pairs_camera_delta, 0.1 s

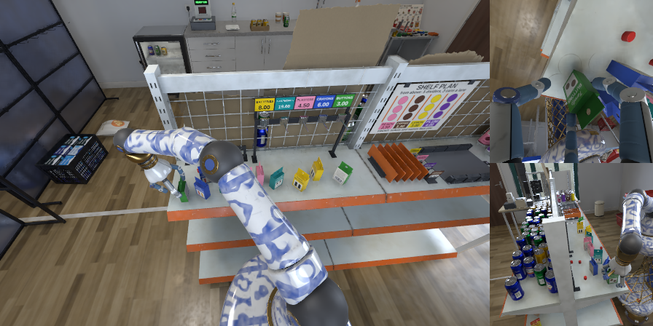R -267 94 752, 29 63 72, 95 -26 -16, 73, tips 0 -44 146, 39 23 147, -38 22 146. Base. Camera 682, 0 -68 -73

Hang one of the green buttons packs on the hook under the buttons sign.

position x=+0 y=+1 z=+0 grip=-3 thumb thumb_x=+0 thumb_y=+3 thumb_z=-3 index index_x=-2 index_y=-2 index_z=-2 middle middle_x=+2 middle_y=-1 middle_z=-3 | base forward=+0 left=+0 turn_left=+0.0
